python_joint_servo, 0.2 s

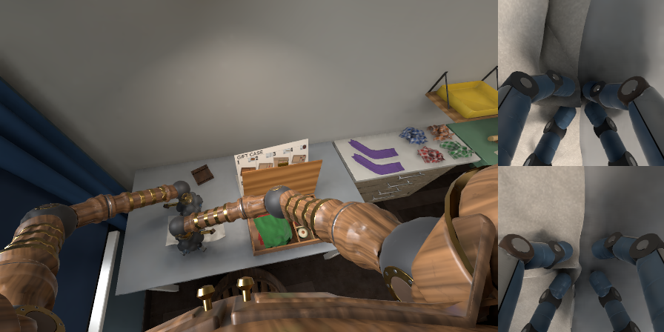R joints -6 38 -95 70 40 -71 -46, 391 211 18, 0 0 -100, -70 72 0, 35, tips 0 -27 179, 30 0 179, 0 28 179, -32 1 179. L joints 44 58 -127 83 55 -55 -75, 553 207 19, 0 0 -100, 72 70 0, 20, tips 0 17 179, 23 0 178, 0 -22 178, -20 0 179. Torso joints 644. Base. Camera 106 -11 1076, 55 -11 -83, -19 -98 0
right.servo_j([-0.110, 0.661, -1.666, 1.223, 0.695, -1.238, -0.807])
right.gripper.move(0.035)
right.move_thumb(0.000, -0.027, 0.179)
right.move_index(0.030, 0.000, 0.179)
right.move_middle(0.000, 0.028, 0.179)
right.move_ring(-0.032, 0.001, 0.179)
left.servo_j([0.775, 1.004, -2.223, 1.445, 0.956, -0.960, -1.304])
left.gripper.move(0.020)
left.move_thumb(0.000, 0.017, 0.179)
left.move_index(0.023, 0.000, 0.178)
left.move_middle(0.000, -0.022, 0.178)
left.move_ring(-0.020, 0.000, 0.179)
torso.move(0.644)
base.move(0.000, 0.000, 0.000)

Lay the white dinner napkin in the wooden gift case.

right.servo_j([-0.111, 0.661, -1.664, 1.213, 0.700, -1.233, -0.815])
right.gripper.move(0.026)
right.move_thumb(0.000, -0.022, 0.179)
right.move_index(0.025, 0.000, 0.179)
right.move_middle(0.000, 0.023, 0.179)
right.move_ring(-0.027, 0.000, 0.179)
left.servo_j([0.780, 1.002, -2.228, 1.449, 0.944, -0.957, -1.297])
left.gripper.move(0.012)
left.move_thumb(0.000, 0.012, 0.179)
left.move_index(0.019, 0.000, 0.179)
left.move_middle(0.000, -0.018, 0.179)
left.move_ring(-0.014, 0.000, 0.179)
base.move(0.000, 0.000, 0.001)
